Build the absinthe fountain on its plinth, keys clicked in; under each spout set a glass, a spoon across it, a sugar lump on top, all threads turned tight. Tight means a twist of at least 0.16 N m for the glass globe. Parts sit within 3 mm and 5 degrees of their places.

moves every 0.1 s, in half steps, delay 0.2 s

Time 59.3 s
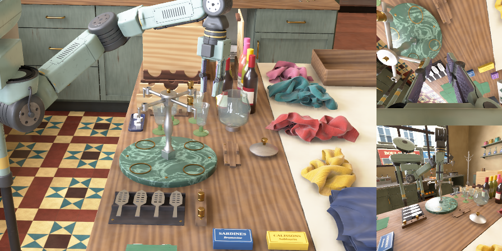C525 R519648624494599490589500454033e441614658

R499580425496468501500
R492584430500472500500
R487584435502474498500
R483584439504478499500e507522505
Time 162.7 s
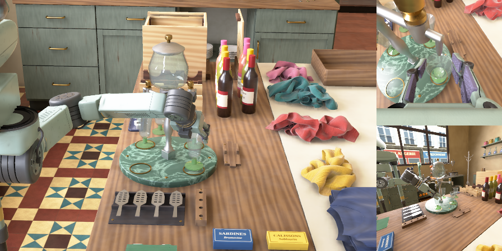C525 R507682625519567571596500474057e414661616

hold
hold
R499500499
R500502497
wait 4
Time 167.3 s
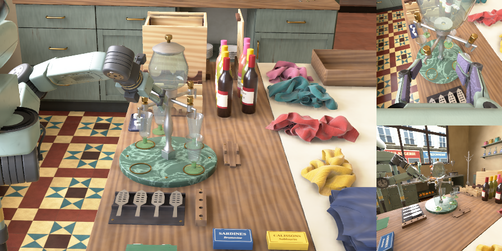C525 R468648617525568569594499467078e377643613

R439472588499518501500e450574483
R450484597499518501500e483594494
R461494606501520501500e503592497
R472502609501520501500e504568496
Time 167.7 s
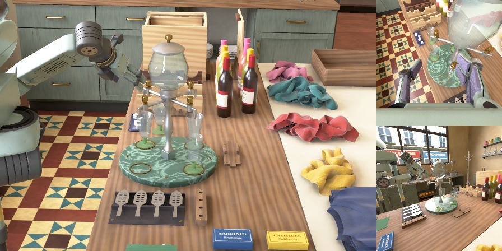C525 R454640634533569564589499455078e365657609

R483512610501520501500e504550496
R497520613503520500500e502528496
R510530607503520500500e500518497
R519538604504520499500
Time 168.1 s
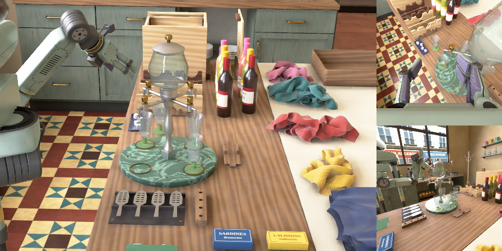C525 R448642657542570558581499442078e365668609

R528544599503520497500
R538554595503520497500
R544562587504520499500
R551568578504522499500
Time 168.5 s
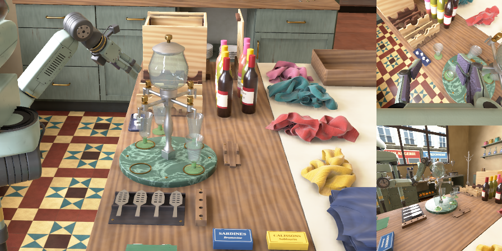C525 R452650679551569552572499431078e369671610

R555574566503522497500
R554578554501522499500
R553582544501522499500
R545570532503518500500
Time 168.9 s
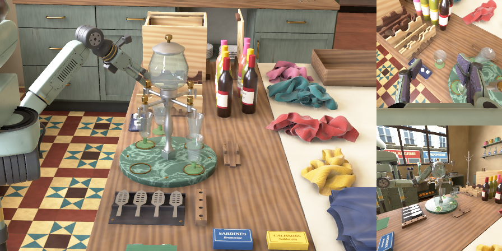C525 R462664695559567544560499420078e378675612

R530550518503512500500
R518526508501508499500
R510510502
hold
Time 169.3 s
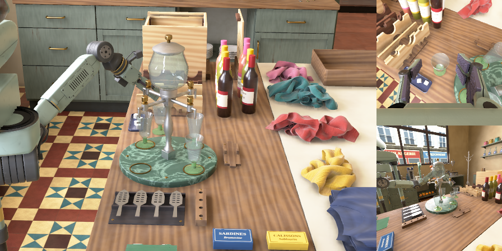C525 R469677701564567537550500413078e384678612

hold
hold
hold
hold
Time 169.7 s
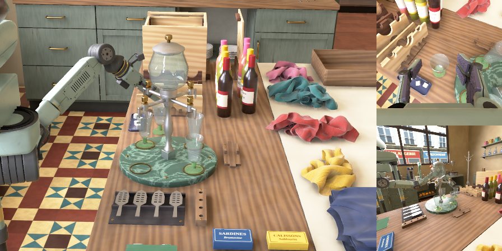C525 R470678701565567537549500413078e384678612

hold
R506510503
R513524505
R519542509
R525552513
R524548511
R517534506
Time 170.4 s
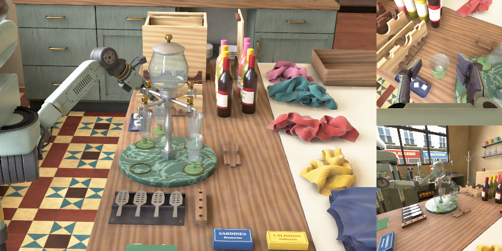C525 R473684702565567537549500413078e387681612

R507516505
hold
hold
R500498500501500501475
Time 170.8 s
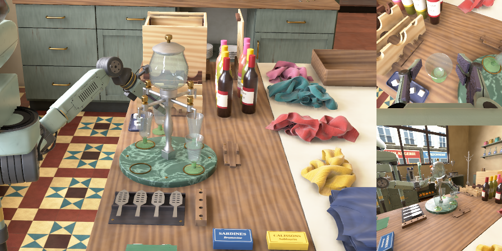C525 R476690704565567537549500413078e389682612

hold
hold
hold
hold
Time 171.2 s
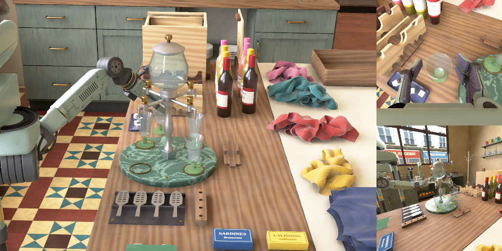C525 R476690704564567537549501413069e389682612

hold
hold
R500500500500500500496
hold
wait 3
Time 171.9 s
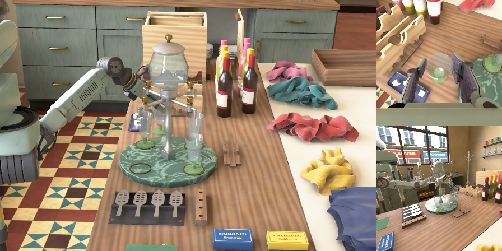C525 R476690704564567537549500413056e389682612

R499486499
R499468499500496500500
R493438495500484500500
R483416491500472500500
R470404479499468501500
R458404468499468501500
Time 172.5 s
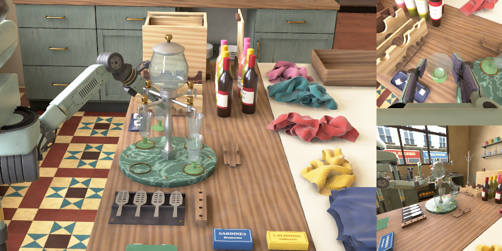C525 R475681703561567542556500417056e387678613

R450412454499472501500e466476498
R445420442499476501500
R440430428497480503500
R442442418494486503500
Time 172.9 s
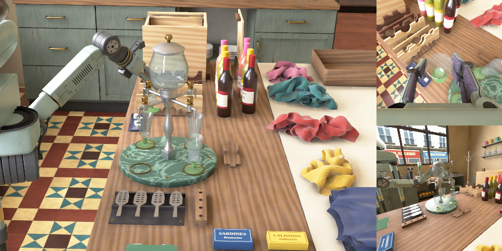C525 R466662695550568554573500431056e379672613

R448454410493490504500
R452460403494492505500
R458470397494494505500
R466476391491496505500
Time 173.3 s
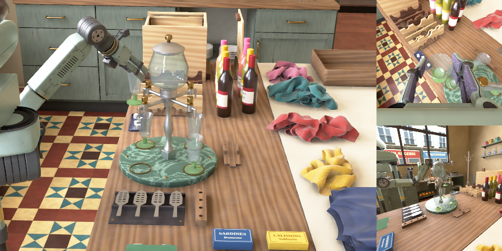C525 R454650678543570557580500440056e370669610

R476486387491498505500
R485492385491500505500
R496502382491500505500
R506508384491500505500
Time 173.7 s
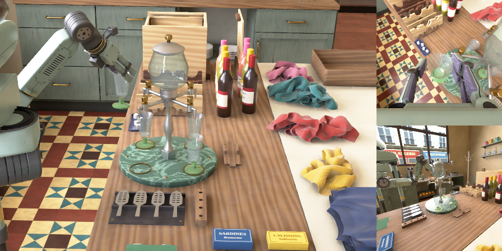C525 R447646655539574555582500442056e364667608

R517516385494498505500
R525522388494496505500e504466507
R536532394494492503500e500446506
R543542402496486501500e496422504
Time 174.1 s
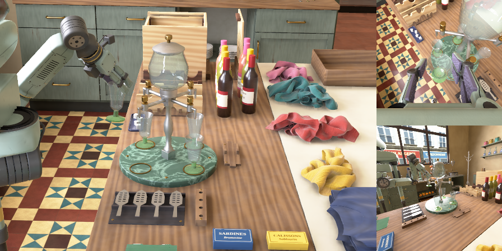C525 R449648631535577553583501444056e365664609

R554558416497480500500e504398502
R555566439500472500500e521382502
R550570468503468497500e540388499
R540568496507466496500e545400497
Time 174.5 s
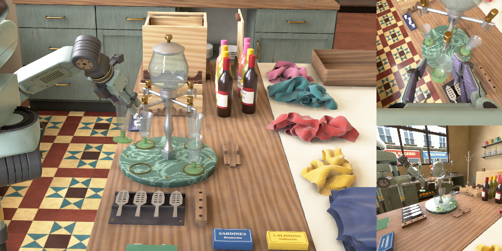C525 R459658612528578556590501455056e367643610

R527564521510464496500e550408493
R515560538511462498500e552434498
R503556551511464498500e545474505
R496552558511470498500
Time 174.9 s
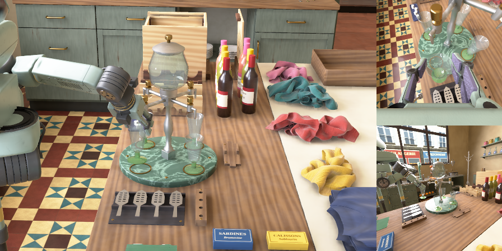C525 R466671613513573567598501480056e377625609

R493536549510482499500
R494524535507492499500
R496512520
hold
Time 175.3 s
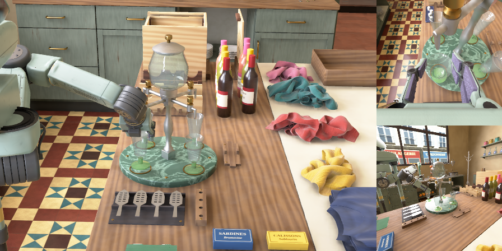C525 R465681623501567574600500498056e381626611

hold
hold
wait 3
R500506500500498500500
R500512500
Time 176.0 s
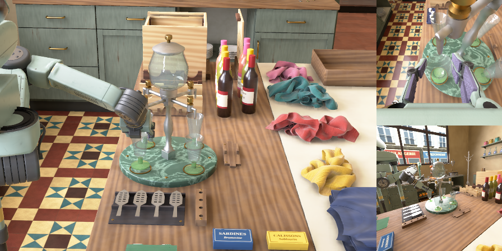C525 R465682625501567574600500499056e381626611

R501516499
R500514497
R499508499
hold
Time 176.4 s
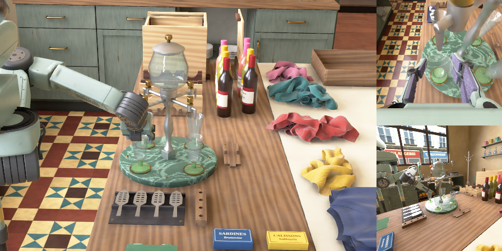C525 R465685625500567574600500500056e382628611

hold
R500502500499500501518
hold
hold
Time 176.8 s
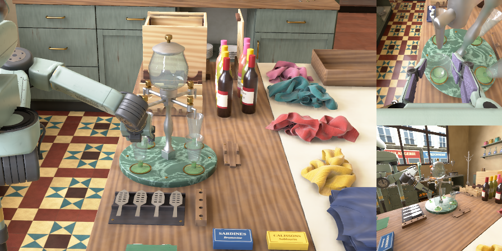C525 R465685625500567574600500500056e382628611

hold
hold
hold
hold
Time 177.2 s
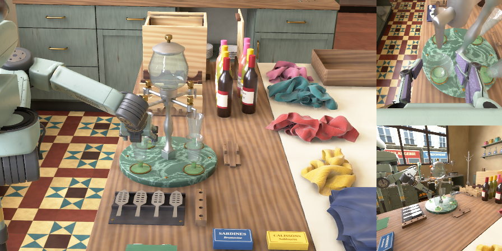C525 R465685625500567574600501500074e382628611

hold
R499490490
R500480479
R502472466489502499500
R505470458476502500500
R512472448456504502500e493504501
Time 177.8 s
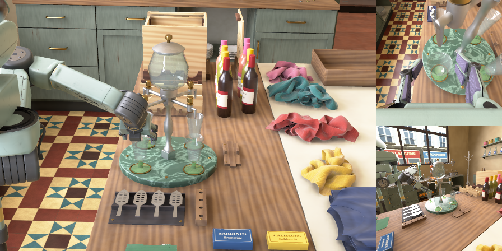C525 R465682621501569572600500499074e382627611

R524478437442506501500e502488496
R539484421439504501500e527490503
R553490406446500500460e556502511
R559504401460498501460
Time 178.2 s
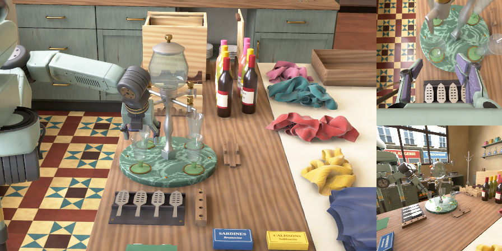C525 R470677607502590543600500496074e384625611

R559516401476498500460
R556530406492498500461
R555542409501498499500
R551554413506498500500
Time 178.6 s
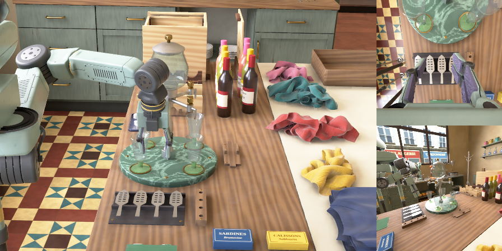C525 R482679587501597525600500497051e401626613

R545562419506498500500
R536570432500498500500
R528572448496500498500e562538497
R516558470
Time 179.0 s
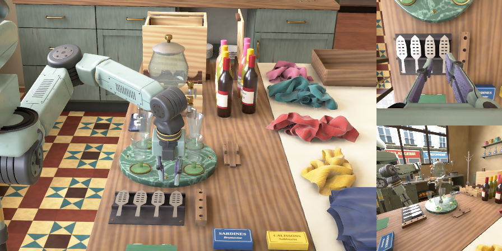C525 R491692570499596528600501499028e422626611

R508540488500500497500
R503520497
hold
R500500500500500500500
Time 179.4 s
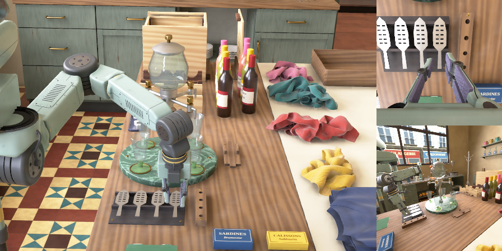C525 R494702566501596528600500499028e428631611

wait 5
R500508500
R500520500
R501534499
R501542499
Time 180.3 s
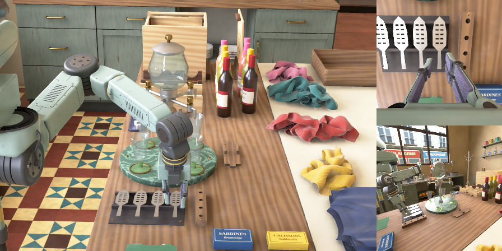C525 R494703566501596528600500499028e428632611

R501538499
R500526500
R499512501
R500504500
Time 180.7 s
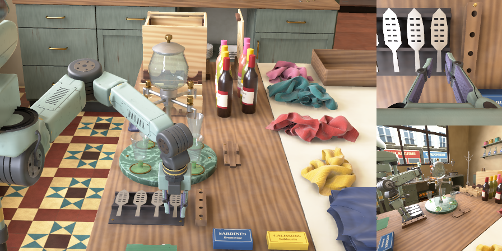C525 R494711566500596528600500499028e430636611

hold
R500502500500500500472
hold
hold
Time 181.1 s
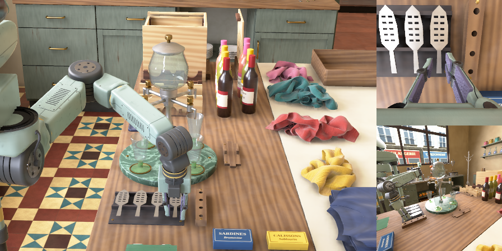C525 R494711566501596528600499499028e430636611

hold
hold
hold
hold
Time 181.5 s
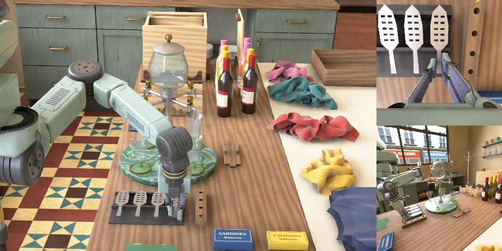C525 R494711566501596528600499499010e430636611

hold
hold
hold
R500488500501498501500
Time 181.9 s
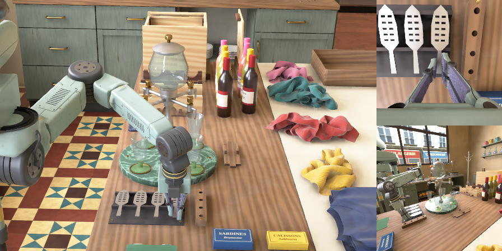C525 R494711566501596528600500499009e430636611

R500470503501492501500
R507446510503474500500
R513426523506456500500
R528420542511444503500
